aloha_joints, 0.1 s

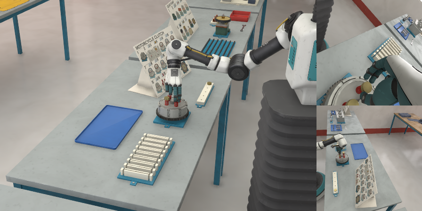R joints 36 21 72 57 -111 -85, 498 -290 130, 0 0 -100, -5 100 0, 26, tips 15 26 124, 24 67 125, 6 67 125, -10 41 64, -22 40 58. Torso joints 449. Base. Camera 482 1543 1054, 5 -88 -47, -100 -6 1
[0.636, 0.362, 1.257, 0.995, -1.943, -1.491, 0.27, 0.015, 0.026, 0.124, 0.024, 0.067, 0.125, 0.006, 0.067, 0.125, -0.010, 0.041, 0.064, -0.022, 0.040, 0.058, 0.449, 0.000, 0.000, 0.000]

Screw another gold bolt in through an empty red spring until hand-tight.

[0.637, 0.363, 1.256, 0.996, -1.938, -1.485, 0.18, 0.015, 0.031, 0.124, 0.024, 0.063, 0.125, 0.006, 0.063, 0.125, -0.010, 0.040, 0.067, -0.021, 0.039, 0.060, 0.449, 0.000, 0.000, 0.000]
